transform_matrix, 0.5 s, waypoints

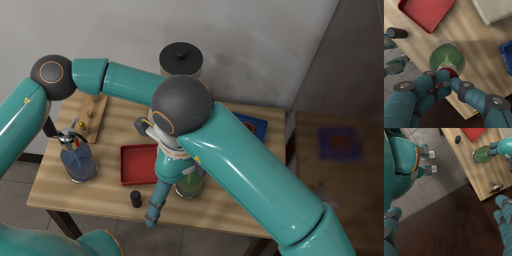R 289 -118 529, -1 0 -100, 100 -6 -1, 126, tips 0 -75 146, 12 74 147, -12 74 147. L 502 -30 222, 1 1 -100, 96 -27 0, 0, tips 0 10 144, 12 -5 146, -12 -2 145. Base. Camera 62 -255 1142, 47 25 -85, 53 -85 4
right matrix: 0.061 0.998 -0.008 0.289 0.998 -0.061 -0.005 -0.118 -0.005 -0.007 -1.000 0.529; gripper: 0.126; thumb: 0.000 -0.075 0.146; index: 0.012 0.074 0.147; middle: -0.012 0.074 0.147
left matrix: 0.267 0.964 0.007 0.502 0.964 -0.267 0.009 -0.030 0.011 0.004 -1.000 0.222; gripper: 0.000; thumb: 0.000 0.010 0.144; index: 0.012 -0.005 0.146; middle: -0.012 -0.002 0.145
base: 0.000 0.000 0.000

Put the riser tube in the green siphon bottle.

right gripper: 0.106; thumb: 0.000 -0.062 0.146; index: 0.012 0.061 0.147; middle: -0.012 0.061 0.147
left matrix: 0.267 0.964 0.006 0.502 0.964 -0.267 0.009 -0.030 0.011 0.004 -1.000 0.223; gripper: 0.067; thumb: 0.000 0.051 0.149; index: 0.012 -0.047 0.150; middle: -0.012 -0.048 0.150
